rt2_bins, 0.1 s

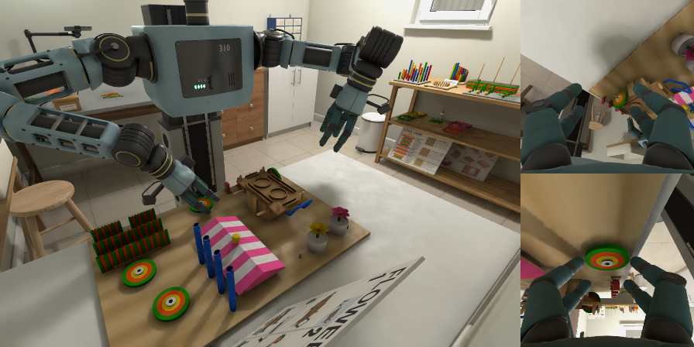R 300 -149 35, 1 59 -81, -100 2 0, 61, tips 18 -39 131, 19 39 131, -19 32 131, -19 -32 131. L 431 157 169, -26 -21 -94, 67 -74 -2, 68, tips 18 42 131, 19 -42 131, -19 -42 131, -19 42 131. Base. Camera 829 -360 429, -69 51 -51, 59 80 0

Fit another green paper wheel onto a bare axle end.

0 128 128 128 128 128 128 90 128 129 128 128 127 128 128 128 128 128 128 128 120 110 126 124 133 125 97 128 128 128 128 128 128 128 128 128 128 128 128 128 128 128
